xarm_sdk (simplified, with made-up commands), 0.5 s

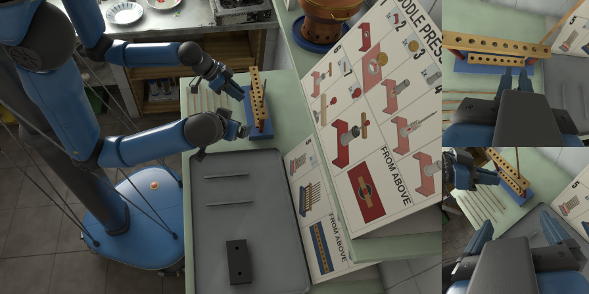R 425 -171 237, 46 54 -70, 77 -64 1, 94. L 501 13 145, 66 -27 -70, -27 -96 11, 17. Base. Camera 278 -732 978, 11 55 -83, 97 -23 -2
right.set_servo_cartesian([424.6, -171.1, 236.7, 179.5, -45.3, 50.5])
right.set_gripper_position(848)
left.set_servo_cartesian([501.0, 13.2, 145.0, 170.7, -44.6, -9.3])
left.set_gripper_position(151)
base.move(0.0, 0.0, 0.0)

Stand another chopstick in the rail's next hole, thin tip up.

right.set_servo_cartesian([424.8, -171.1, 236.6, 179.5, -45.3, 50.5])
left.set_servo_cartesian([480.2, 24.4, 136.9, 175.1, -32.1, 5.1])
base.move(0.0, -0.1, 0.0)
